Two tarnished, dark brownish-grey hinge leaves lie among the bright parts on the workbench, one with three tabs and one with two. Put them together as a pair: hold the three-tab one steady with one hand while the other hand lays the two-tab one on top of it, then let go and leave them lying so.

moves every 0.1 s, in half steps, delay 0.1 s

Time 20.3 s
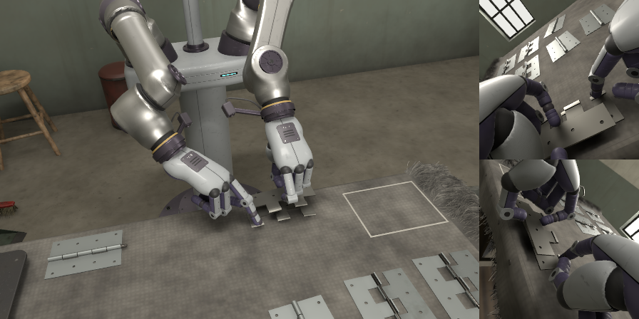C535 R486631390513599492583485446000t536585603i529624633m506528583r489524577 L514628396501600494468506595006t517470613i525428614m505468583r489472573

Ri500495502 L495514485499500502500
L494514487
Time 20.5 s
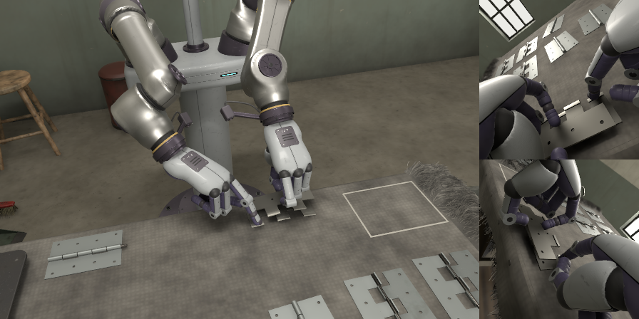C535 R486631390513599492583485446000t536585603i529624633m505528583r489524577 L514629395500600494469506595006t517470613i525428614m505468583r489472573

L495510490
L497510492498502499500
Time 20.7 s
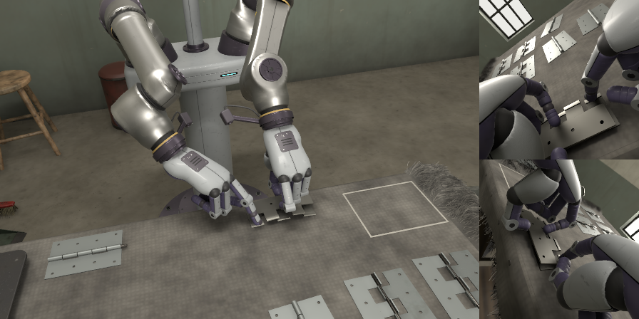C535 R486631390513599492583485446000t536585603i529624633m506528583r489524577 L513631394500600493469506595006t517470613i525428614m506468583r489472573

L500506494
hold
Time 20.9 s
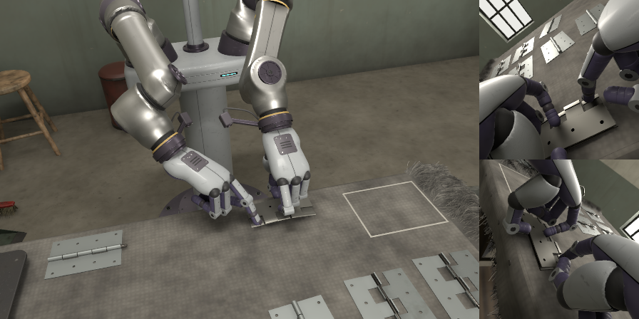C535 R486631390513599492583485446000t536585603i529624633m506528583r489524577 L513631393500600493469507595006t517470613i525428614m506468583r489472573

Ri500496503
hold
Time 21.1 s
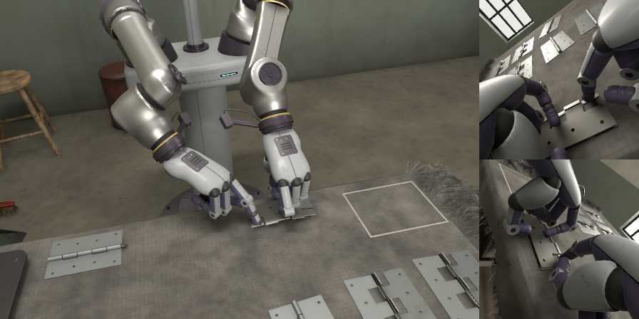C535 R486631390513599492583485446000t536585603i529624633m505528583r489524577 L513631393500600493469507595006t517470613i525428614m505468583r489472573

hold
Ri499490503 Lt500499500m500500499r500499499
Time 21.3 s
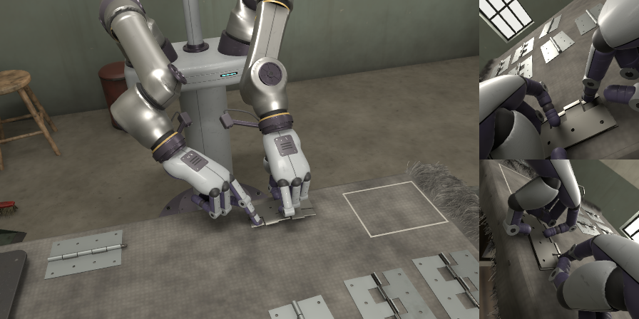C535 R486631390513599492583485446000t536585603i529623634m506528583r489524577 L513631393500600493469507595006t517470613i525428614m505468583r489472573

Ri500497501 Li500501499r500500499
Lt500501500i500499500m500500501r500500501
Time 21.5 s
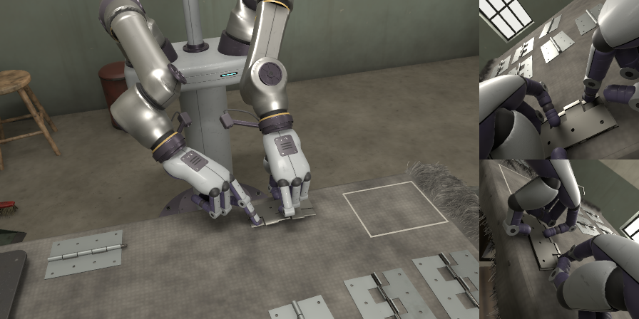C535 R486631390513599492583485446000t536585603i529622634m506528583r489524577 L513631393500600493469507595006t518471614i525428614m506468582r489472572

Ri500498500 Li500498500m500500501r500500501
Ri500495501 Lt500502500i500497500
